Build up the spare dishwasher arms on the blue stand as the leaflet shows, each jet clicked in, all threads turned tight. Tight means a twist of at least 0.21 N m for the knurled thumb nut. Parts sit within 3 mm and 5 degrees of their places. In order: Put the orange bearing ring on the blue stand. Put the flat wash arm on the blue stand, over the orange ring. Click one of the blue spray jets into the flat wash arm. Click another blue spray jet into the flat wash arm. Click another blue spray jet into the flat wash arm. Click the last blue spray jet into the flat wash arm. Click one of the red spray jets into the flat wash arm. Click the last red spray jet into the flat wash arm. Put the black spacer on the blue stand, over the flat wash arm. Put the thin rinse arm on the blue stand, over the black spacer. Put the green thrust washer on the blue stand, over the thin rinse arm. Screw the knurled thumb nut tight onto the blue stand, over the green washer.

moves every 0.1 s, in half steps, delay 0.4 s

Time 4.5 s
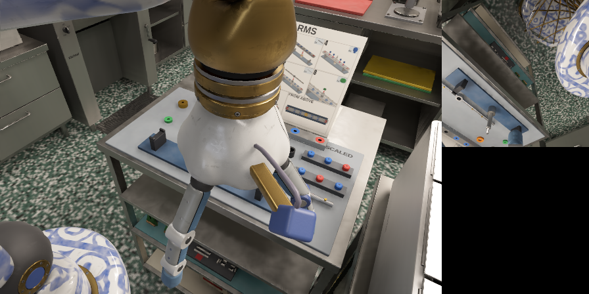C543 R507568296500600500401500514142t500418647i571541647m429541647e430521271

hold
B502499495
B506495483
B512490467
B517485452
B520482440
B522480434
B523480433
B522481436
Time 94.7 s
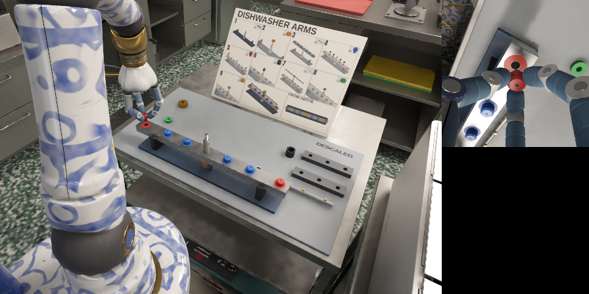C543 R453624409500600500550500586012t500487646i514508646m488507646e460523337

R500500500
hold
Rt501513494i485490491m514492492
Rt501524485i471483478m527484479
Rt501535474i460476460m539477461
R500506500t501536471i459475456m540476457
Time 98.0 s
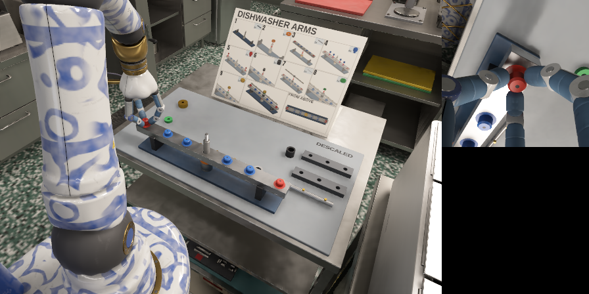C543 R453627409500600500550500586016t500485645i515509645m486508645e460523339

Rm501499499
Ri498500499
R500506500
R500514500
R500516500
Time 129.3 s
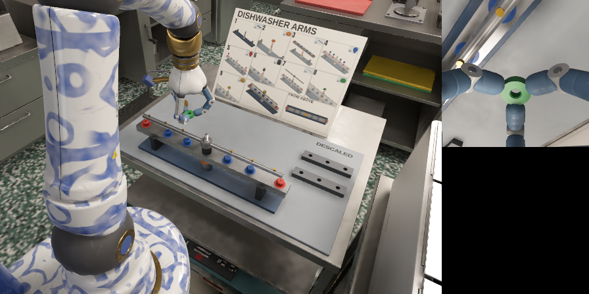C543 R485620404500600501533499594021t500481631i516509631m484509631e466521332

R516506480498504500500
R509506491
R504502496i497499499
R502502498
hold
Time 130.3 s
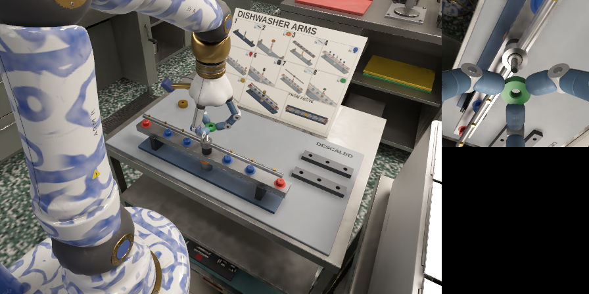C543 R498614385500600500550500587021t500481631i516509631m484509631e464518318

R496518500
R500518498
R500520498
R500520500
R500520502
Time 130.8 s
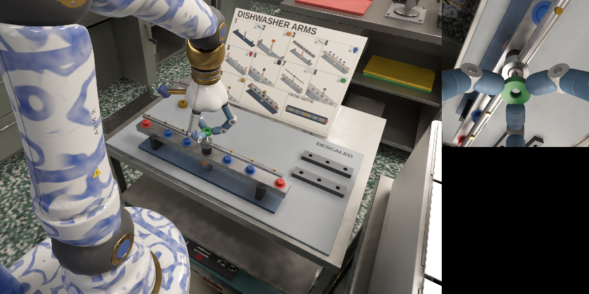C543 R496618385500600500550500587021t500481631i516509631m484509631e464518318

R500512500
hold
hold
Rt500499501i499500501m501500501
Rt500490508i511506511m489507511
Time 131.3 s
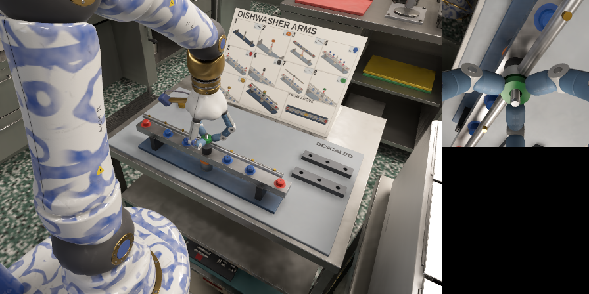C543 R496623385500600500550500586021t500481631i516509631m484509631e465519321

Rt500467517i532519518m468519518
Rt500450515i546527514m454526514
Rt500450507i543525505m457524505
R500500500t500468499m473515498
Rt500485497i513507497m487507497
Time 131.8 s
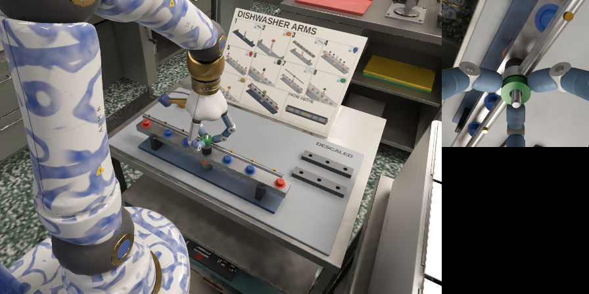C543 R496623385500600500550500587033t500475636i521512637m479513638e465519321

hold
hold
R498478504t500510500i496497500m504498500
R497456510500498500500t500515500i490494500m510495500
R490456527500484500500i490494500m510494500
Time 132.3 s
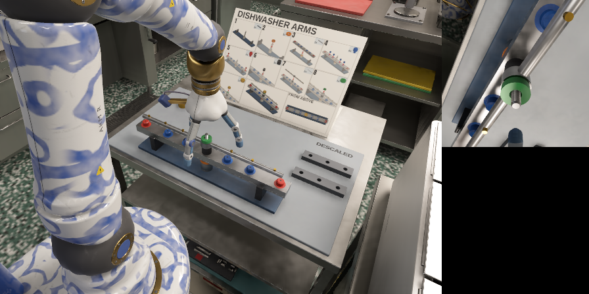C543 R496623385500600500550500587142t500419647i570540647m431540647e465519321

R486468545500470500500t500508499i491495499m509495499
R481482558500466500500t500504500i490495500m509495500
R479494562500466500500t500504500i490495500m509494500
R479502562500468500500t500505500i489494500m510494500
R481508562500470500500t500506500i490494500m510494500
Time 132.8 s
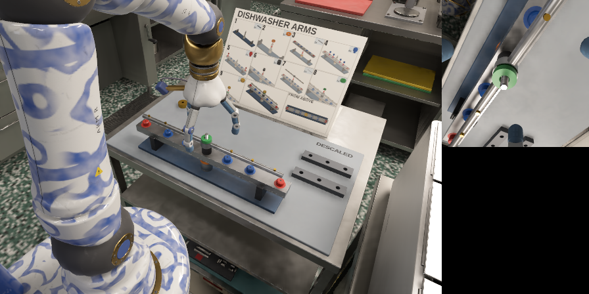C543 R494615389500600500543500590122t500433647i561535647m440535647e464518320

R481512562500470500500t500507500i490494500m510494500
R481516562502470500500t500508500i490494500m510494500
R479518562502472500500t500508500i490494500m510494500
R479518560502472500500t500508500i490494500m510494500
R481520560502472500500t500508500i490494500m511494500
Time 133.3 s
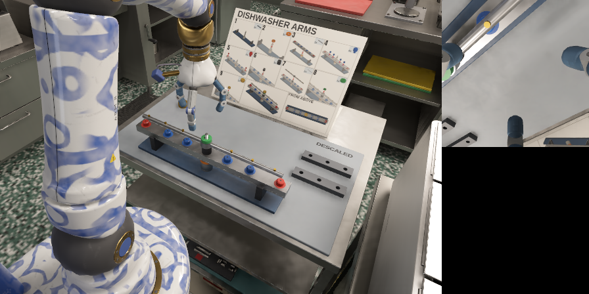C543 R489615406500600499514501599094t500441646i546527647m454527647e467521332

R481522558500474500500t500511500i495497500m505497500
R481524558500474498500t500512500i495497500m505497500
R481524558502472500500t500512500m503498500
R481524558502472500500t500501500i496498499m504498499
R481526558502474500500t500504499i491495497m510495497
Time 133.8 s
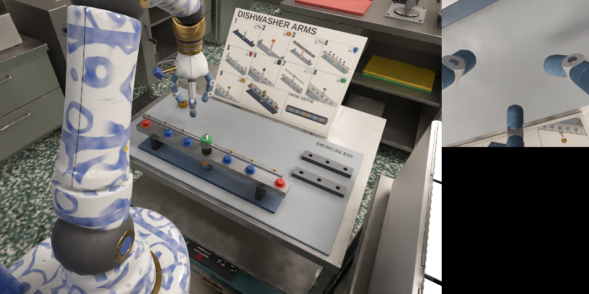C543 R484620422500600500487500599064t500453647i532518647m468518647e470527346

R481528558502474500500t500504500i499500500m501500500
R483528556502472500500t500506499i496497499m505497499
R483530556500470500500t500500501i504502501m496502501
R481532556500472500500t500500501
R481534554502474500500
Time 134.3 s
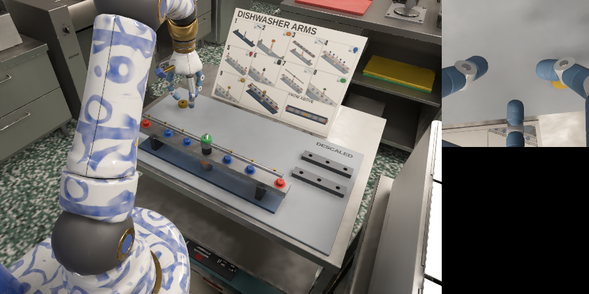C543 R478627438500600500462500593045t500464646i524514645m476514645e472537360

R484534550502476500500t500501500
R489532535502484500500
R494528519
R499518506
R500508504
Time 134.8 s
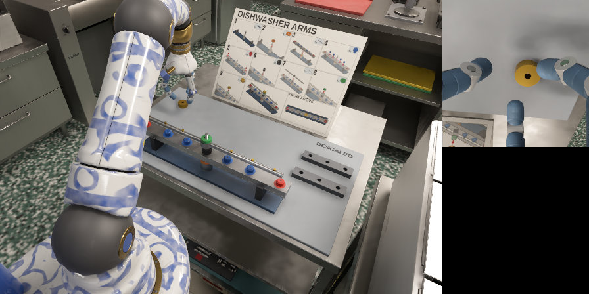C543 R474636453500600499439500580047t500467647i527516646m473516646e472550373

R500502502
R500500500
hold
hold
R498514500t500506500i496498501m504498501
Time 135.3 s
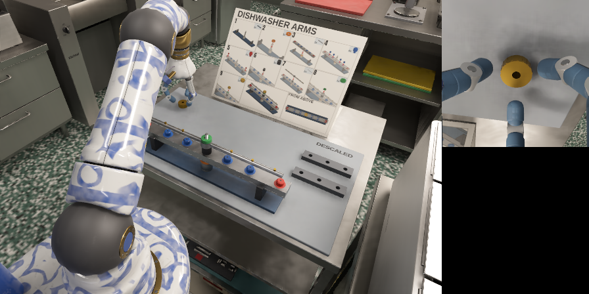C543 R472642457500600500436500577047t500468647i527516646m473516646e471557378

R498528498t500512500i491495501m509495501
R500522498t500512500i490494500m510494500
Rt500503499i496498499m504497499
Rt500506497i492495496m508495496
Rt500510495i487492493m513493493
R500500500t500512495i485491492m515492492
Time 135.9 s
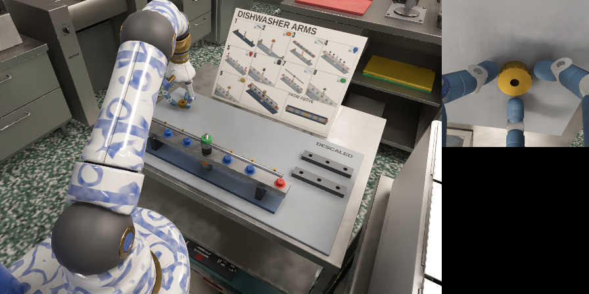C543 R472645457500600500436500577035t500476647i523513647m478513647e471558379

Rt500509496i488493494m511494494
Rt500507497i491495496m508495496
R500496500
R500484500
R500470496500498500500
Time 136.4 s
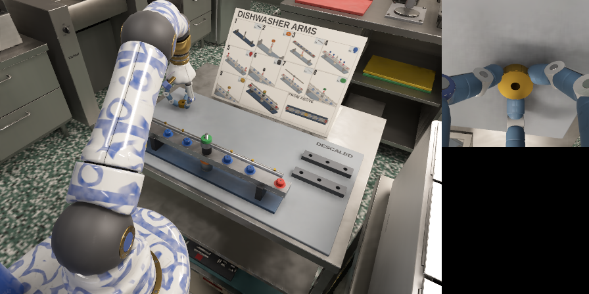C543 R472646457500600500436500577025t500479646i518511645m483510645e471558379

R505454484500488500500
R511442467500474500500t500508497i491494496m509494496
R517436442498456500500t500509496i489493495m510493495
R523436420498440500500t500511496i487492494m512492494
R526440407498434500500t500511495i487491493m513492493
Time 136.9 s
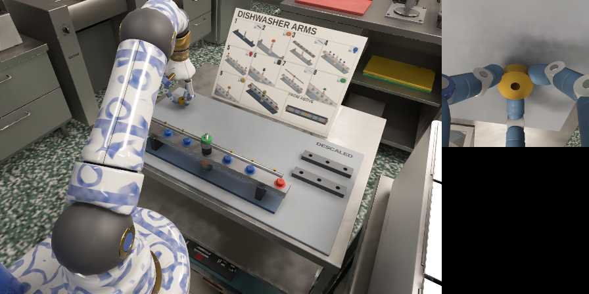C543 R472642456500600500434500575025t500479646i518511645m483510645e471557378

R530444405498434500500
R530450403498436500500
R529454401498436500500
R529458399496434500500
R529460399496434500500
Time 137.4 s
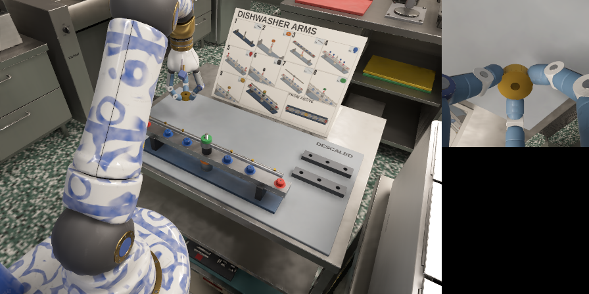C543 R478625438500600501407500536025t500479646i518511645m483510645e476539362

R531462397496434500500
R531464397498432500500
R529468397498428500500
R529476401496428500500
R522490428496450500500
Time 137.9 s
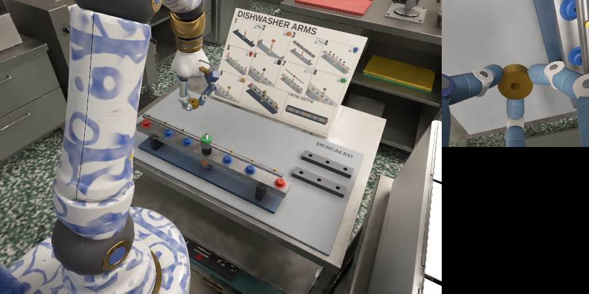C543 R486613411500600501403500476025t500479646i518511645m483510645e475524336

R512504459498476500500
R506508481
R503504492
R502502496
R502500498m512492494
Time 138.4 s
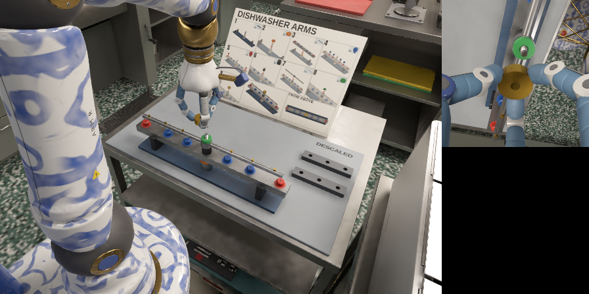C543 R493608387500600501430500428025t500479646i518511645m483510645e463518316

hold
hold
hold
R506514497
R512528497
R510526497
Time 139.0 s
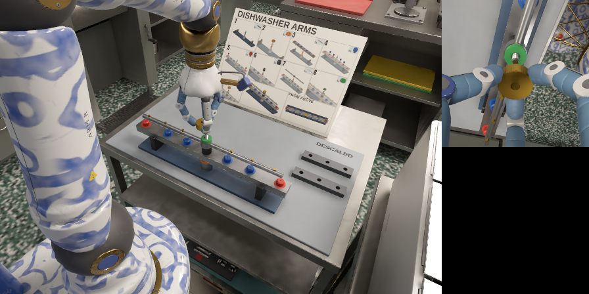C543 R493609385500600500431500427025t500479646i518511645m483510645e462518315

R504518498
R500514500
R500514500
hold
hold
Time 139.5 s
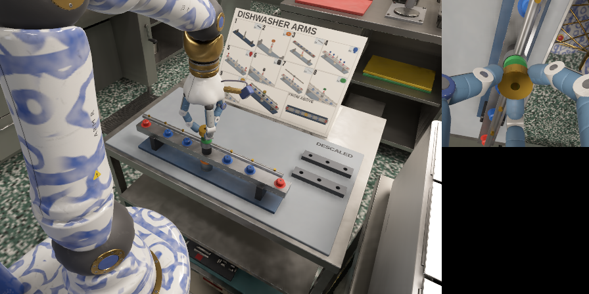C543 R495614385500600500431500427025t500479646i518511645m483510645e464518317

R498502500
hold
R498502500500508500500t500513494m511492494
R498502500500548500500i486492493m512492494
R498502500500592500500
R498502500500614500500m512491494
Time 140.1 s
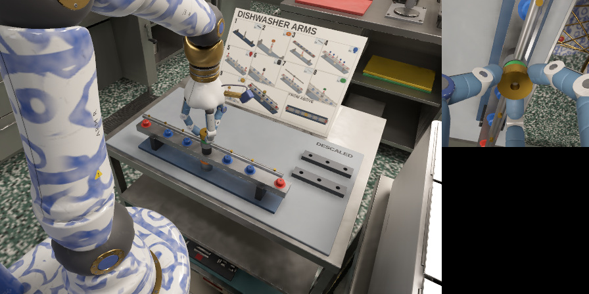C543 R495616385500600500431500427025t500479646i518510645m483509645e465518317

R498502500502620500500
R498502500502620500500
R498502498500618502500
R498502498500618502500
R498502498500620500500
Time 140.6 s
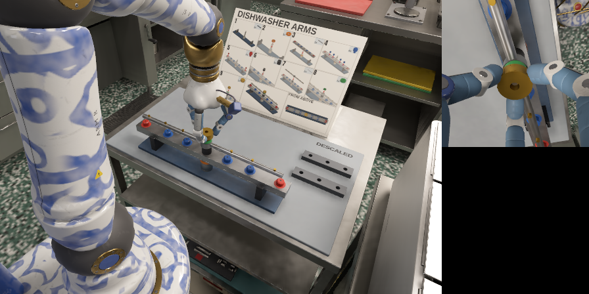C543 R495616385501600500401501487025t500479645i518510645m483509645e465518317

R498502498502620500500
R498502498502620500500
R498502498500620502500
R498502498500618502500i488490494m514491493
R496502498502618500500
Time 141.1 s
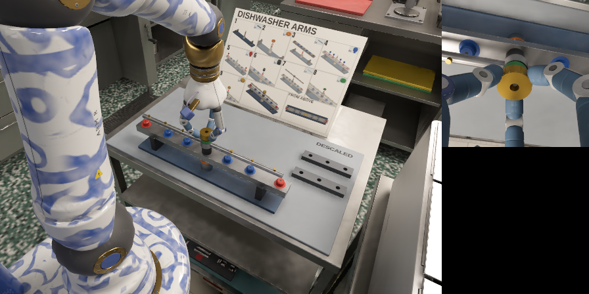C543 R496616385501600500444500583025t500479645i517511645m482509645e465518318

R496502498502620500500
R496502500502620502500
R496502500500618502500
R496502500500618500500
R496502500500620500500i487489493
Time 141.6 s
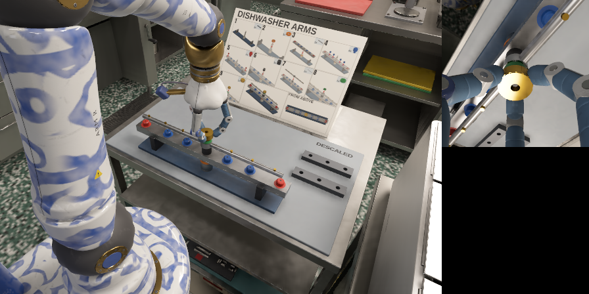C543 R496616385501600500549499587025t500480645i518511645m482510646e464518317

R496502500502620500500
R496502500502620500500
R496502500502618500500
R496502500502618500500
R496502500500620500500
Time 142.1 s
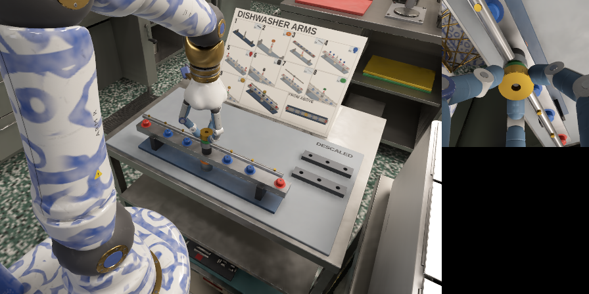C543 R496616385500600500600500495025t500480645i518511646m483511646e464518318

R498502502500620500500
R498502502502618500500t500512495i484490492m511489493
R498502500502610500500
R498502500500570500500
R498502500500526500500
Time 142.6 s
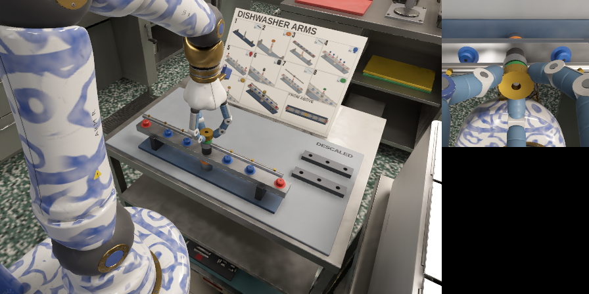C543 R495616385500600500540500408025t500480645i519510646m484511645e464518317

hold
hold
Rt500506497i492496496m505494497
R498502500500496502500t500501500i499500500m501500500
R498502500500486502500t500499500i501500500m499501500
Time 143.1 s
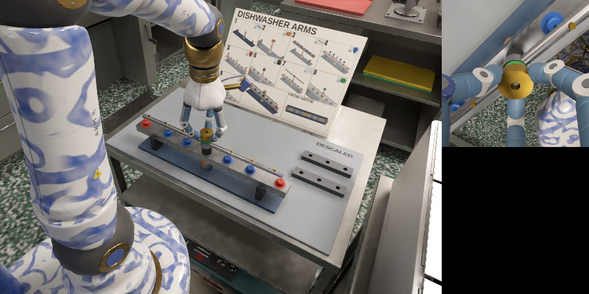C543 R495616385501600500478500403025t500479645i519510646m484510645e464518317

R500504502500470500500t500499500i501501500m499501500
R500504500500436500500t500498500i502501500m498501500
R500502500498404500500t500497500i502500500m497501500
R500500500498390500500t500494500i504501500m495503500
R500500500500386500500i503502500m495503501
R500500500500386500500m496502501
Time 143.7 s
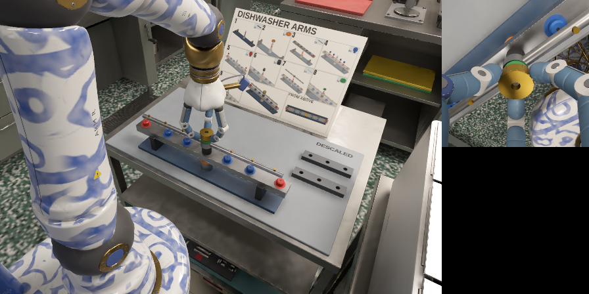C543 R495616385500600500489500401028t500478646i521512646m482511645e464518318

R500498500500386500500t500499501m497501501
R500498500498386500500
R500500500498388500500i500501500
R500500500500388500500
R500500500500386500500
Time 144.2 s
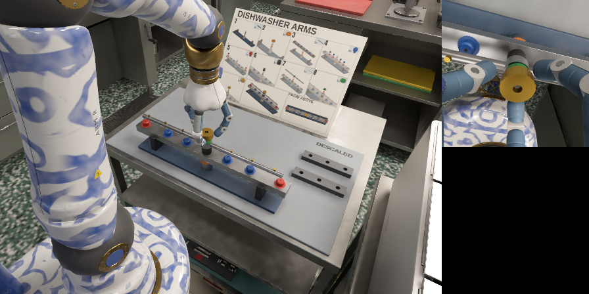C543 R495617385500600500577500436039t500471646i525513646m477514646e464518318

R500500500498386500500
R500500500498386500500
R500500500498386500500
R500500500500388500500
R500500500500388500500
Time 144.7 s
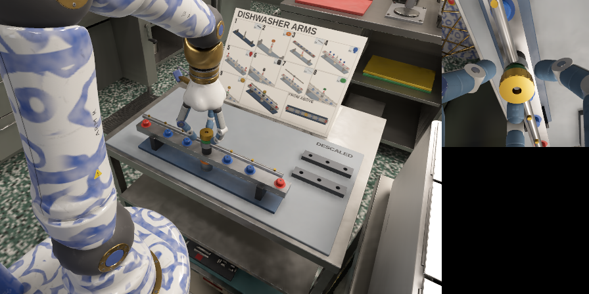C543 R495617385500600500593500537041t500471647i525514646m476514647e464518318

R500500500498386500500
R500500500498386500500
R500500500498386500500
R500498500498386500500
R500498500500386500500
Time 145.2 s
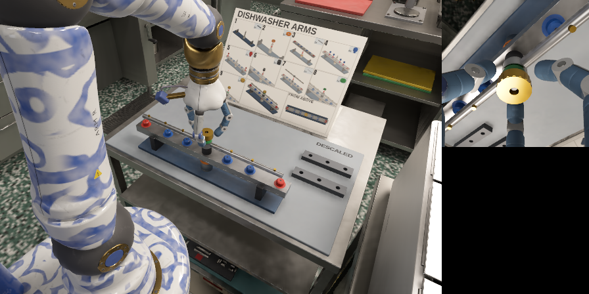C543 R495617385500600501513499599041t500471647i525514646m476514647e464518317

R500500500500388500500
R500500498498388500500
R500500500498386500500
R500500500500386500500
R500500500500386500500
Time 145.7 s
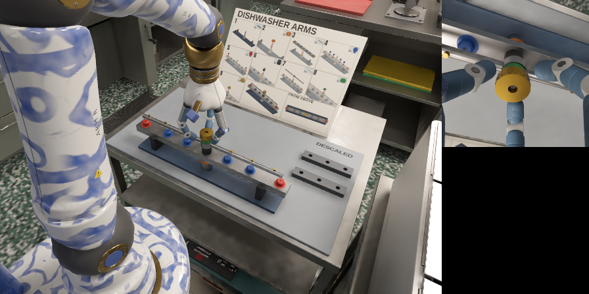C543 R495617385500600500419500559041t500471647i525514646m476514647e464518318

R500500500500394500500
R502500500500424500500
R502500500500460500500
R500500500500484500500
hold
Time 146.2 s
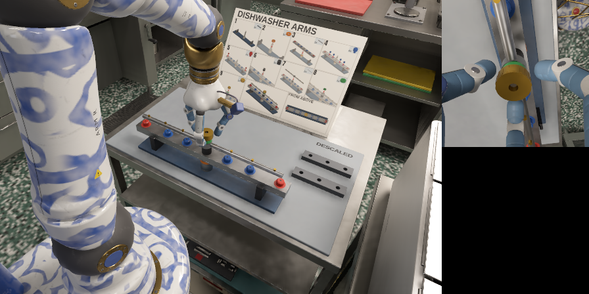C543 R495617385500600500409500458041t500471647i525514646m475514647e465518318

hold
hold
Rt500506500i496497500m504498500
Ri492495500
Rt500506500i496498500m504498500
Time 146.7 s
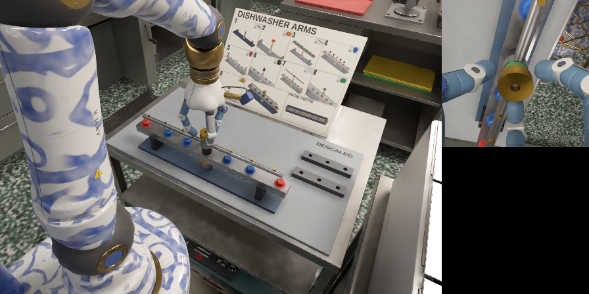C543 R495617385500600500432500427041t500471647i525514646m475514647e465518318

Rt500506500i496498500m504497500
Rt500501500i501500500m504497500
Rt500503499i497498499m502499499
Rt500509496i490494495m508496496
Rt500514494i483490492m513493493
R500498498500526500500t500516493i482489491m515492492
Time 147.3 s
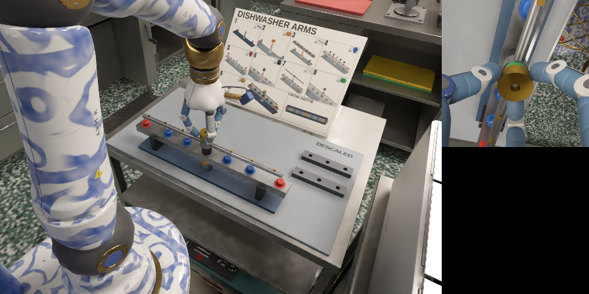C543 R495617385500600500432500427030t500477648i520512647m480511647e465518318

R498498498500572500500
R498498500500606500500t500512494i485492493m511493494
R500498500500618500500t500514494i484491492m512492494
R500498498500618500500t500515493i483491491m513492493
R498498498502618500500
R498498498502618500500
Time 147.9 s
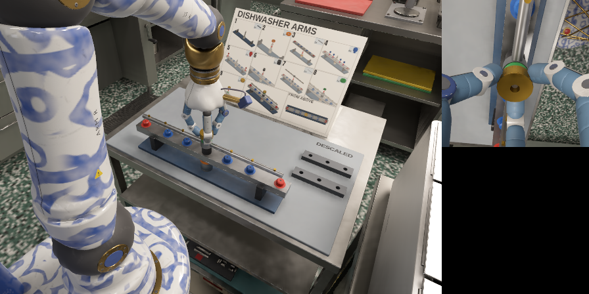C543 R495617385500600500416500446025t500478647i519510646m484510645e465518318

R498498498500618500500
R498498498500618500500
R498498498500618500500
R498498498502618500500
R498498498502618500500
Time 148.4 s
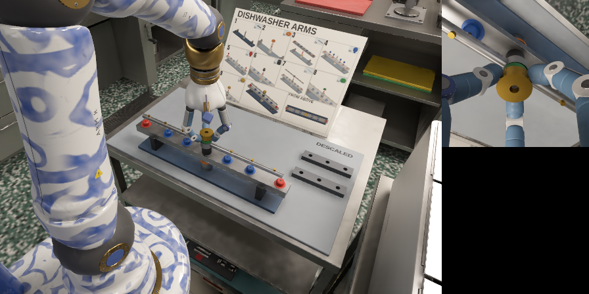C543 R496617385500600501414500551025t500478647i518511646m483509645e464518318

R496498498502618500500t500514494m515492492
R496498500500618500500
R498498500500618502500
R498498500502618502500i485489491m516490491
R498498500502618500500
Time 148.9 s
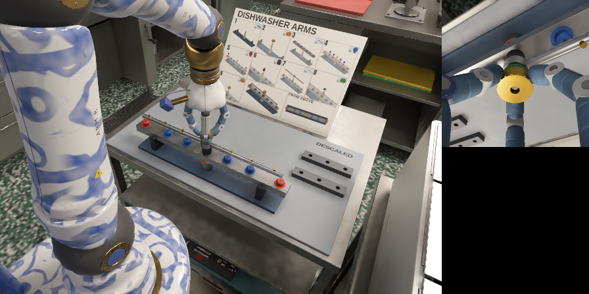C543 R496617385501600500507500600025t500479646i518511646m483510646e464518318

R496498500502618500500
R496498500502618500500
R498498500500618500500
R498498500500618500500
R498498500502618500500
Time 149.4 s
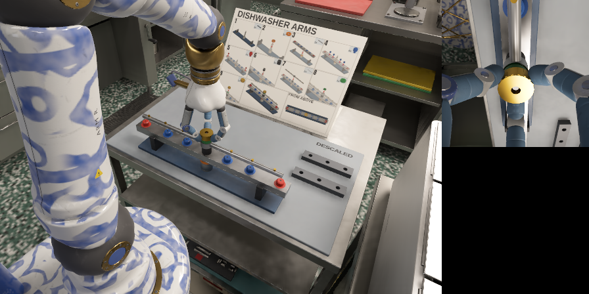C543 R496617385500600500592500538025t500480646i518512646m483511645e465518318

R498498500502618500500
R498498500500618500500t500512495i482490491m514489492
R498498500500618500500
R498498500502618498500
R498498500502592498500
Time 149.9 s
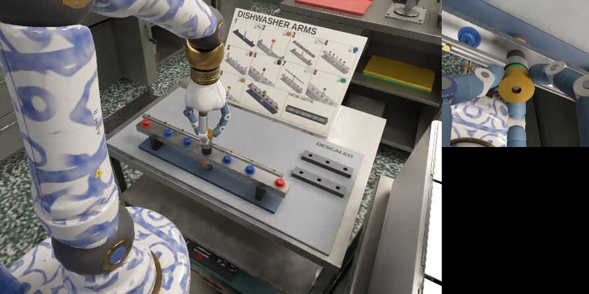C543 R495617385500600500575500434025t500480646i519512646m484511645e464518318

R498498500500544500500
hold
hold
R498498500500498500500t500510496i486493494m510492495
R498498500500494500500t500503498i495498498m503497498
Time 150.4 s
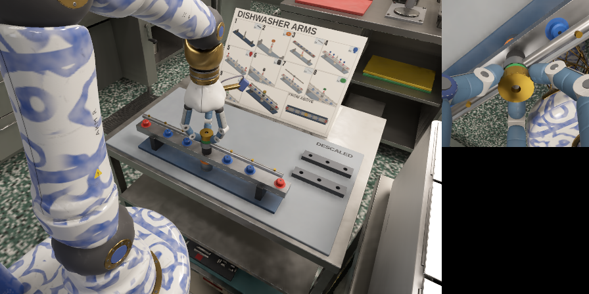C543 R495617385501600500482500402025t500480646i519511646m484511645e464518318

R498498500500484500500t500499500i501500500m499500500
R500498500500470500500t500499500i501501500m499501500
R500498500500436500500t500499500i501501500m499501500
R500498500498404500500t500498500i502501500m498501500
R500500498498388500500t500494500i505502500m495503500
